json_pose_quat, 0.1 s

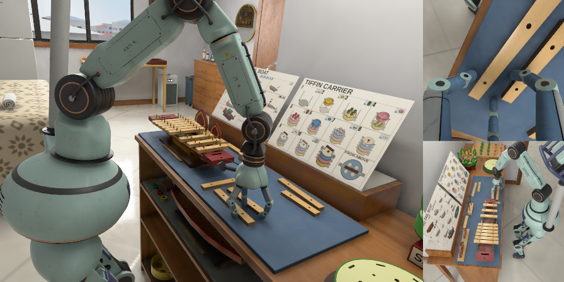R 343 -294 29, 0 0 -100, 100 6 0, 68, tips 0 -42 146, 36 21 146, -36 21 147. Base. Camera -144 -860 501, 49 80 -34, 86 -50 7
{"arm": {"position": [0.343, -0.294, 0.029], "rotation": [0.000, 0.687, 0.726, 0.001], "gripper": 0.068, "thumb": [0.000, -0.042, 0.146], "index": [0.036, 0.021, 0.146], "middle": [-0.036, 0.021, 0.147]}, "base": [0.000, 0.000, 0.000]}

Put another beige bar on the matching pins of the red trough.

{"arm": {"position": [0.344, -0.294, 0.031], "rotation": [0.001, 0.688, 0.726, 0.001], "index": [0.037, 0.021, 0.146]}}
